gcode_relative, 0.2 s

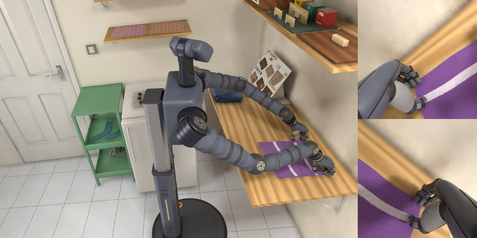R 715 -55 17, 1 0 -100, 99 16 1, 31, tips 15 24 124, 21 70 125, 4 70 125, -13 71 122, -27 73 109. L 680 190 17, 1 0 -100, -100 -10 -1, 32, tips 14 -23 124, 21 -70 125, 4 -70 125, -12 -71 122, -27 -73 109. Base. Camera 110 -1043 1103, -9 80 -59, 100 6 -7

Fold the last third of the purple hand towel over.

T1 G91 G1 X-0.1 Y0.0 Z-0.6 A0.0 B0.0 C0.0 S30.5
T1 M100 (thumb) -0.1 2.3 -0.1
T1 M100 (index) 0.1 -0.9 0.1
T1 M100 (ring) 0.0 -3.9 0.0
T1 M100 (little) -0.1 -5.2 0.1
T2 G91 G1 X0.0 Y-0.2 Z-1.2 A0.0 B0.0 C0.0 S32.4
T2 M100 (index) 0.0 -1.1 -0.2
